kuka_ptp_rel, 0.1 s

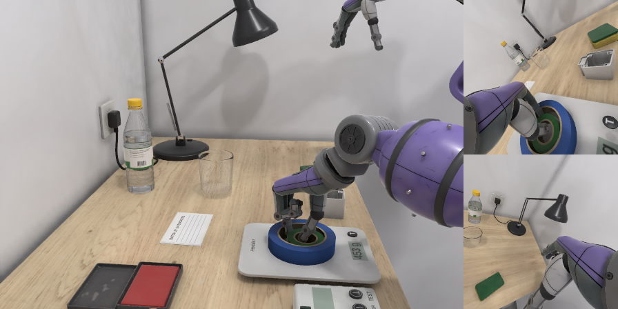R joints 143 8 -79 94 -100 100 -95, 463 90 330, 0 0 -100, 100 0 0, 96, tips 15 -12 123, 21 106 124, 4 106 125, -13 107 122. L joints -36 45 60 135 59 -58 12, 297 449 42, 5 6 -100, -99 -12 -6, 6, tips 15 -32 124, 16 -60 125, 7 -45 63, -10 -43 56. Torso joints 428. Camera -146 946 399, 74 -60 -31, -63 -78 0

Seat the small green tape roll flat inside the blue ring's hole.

; hold
